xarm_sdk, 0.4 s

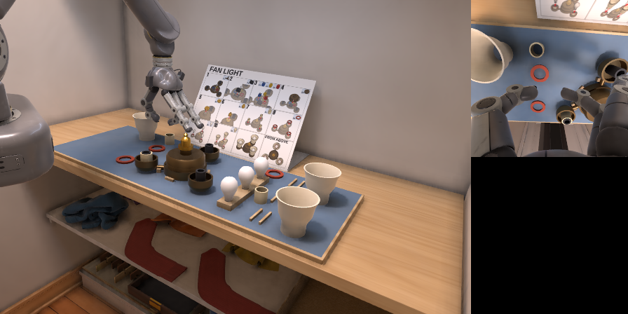R 548 336 110, -1 -2 -100, 37 -93 1, 40, tips 0 -33 158, 30 121 160, 0 30 160, -30 124 157. Base. Camera 77 -646 440, 57 73 -38, 80 -60 6
arm.set_servo_cartesian([547.9, 336.4, 110.0, 179.3, 0.6, 21.8])
arm.set_gripper_position(221)
arm.move_thumb(0.0, -32.7, 157.6)
arm.move_index(30.3, 121.4, 160.0)
arm.move_middle(0.0, 30.3, 160.1)
arm.move_ring(-30.3, 124.2, 157.4)
base.move(0.0, 0.0, 0.0)

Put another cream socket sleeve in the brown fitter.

arm.set_servo_cartesian([590.8, 381.6, 100.1, 180.2, -0.1, -16.5])
arm.set_gripper_position(223)
arm.move_thumb(0.0, -32.2, 157.8)
arm.move_index(30.3, 124.8, 156.8)
arm.move_middle(0.0, 29.9, 160.0)
arm.move_ring(-30.3, 124.6, 157.3)
base.move(0.1, 0.0, 0.0)
